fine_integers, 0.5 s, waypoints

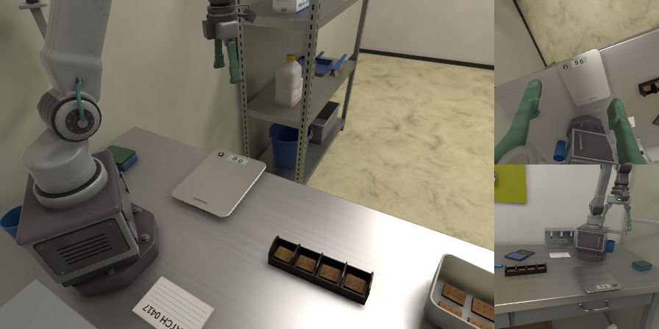R 395 162 309, 0 0 -100, 0 -100 0, 100. Camera 146 -522 594, 30 71 -64, 91 -42 -4
39457,16240,30871,-31410,24,-29,10000

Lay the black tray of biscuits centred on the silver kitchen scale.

39518,12639,29669,-31309,1143,238,10000
